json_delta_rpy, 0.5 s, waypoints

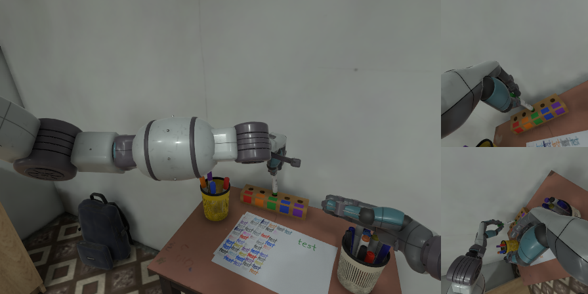R 640 -245 248, -11 99 1, 81 10 -58, 40, tips 21 28 153, 33 88 155, 9 88 154. L 790 -31 191, 35 11 -93, -90 -24 -37, 4, tips 23 -45 154, 33 -66 154, 9 -73 156. Base. Camera 182 -328 595, 68 58 -45, 64 -77 -2

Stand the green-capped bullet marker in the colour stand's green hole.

{"right": {"position": {"x": -0.1, "y": -0.2, "z": 0.0}, "thumb": {"thumb_x": -0.1, "thumb_y": -0.2, "thumb_z": 0.0}, "index": {"index_x": 0.0, "index_y": 0.1, "index_z": 0.0}, "middle": {"middle_x": 0.0, "middle_y": -0.1, "middle_z": 0.0}}, "left": {"position": {"x": 3.2, "y": 0.0, "z": -10.9}, "rotation": {"roll": -0.4, "pitch": 0.6, "yaw": -0.5}, "grip": 0.00, "thumb": {"thumb_x": 0.0, "thumb_y": -10.5, "thumb_z": -3.1}, "index": {"index_x": -1.2, "index_y": 3.9, "index_z": -0.8}, "middle": {"middle_x": -0.4, "middle_y": 8.2, "middle_z": -3.3}}, "base": {"forward": 0.0, "left": 0.1, "turn_left": 0.0}}
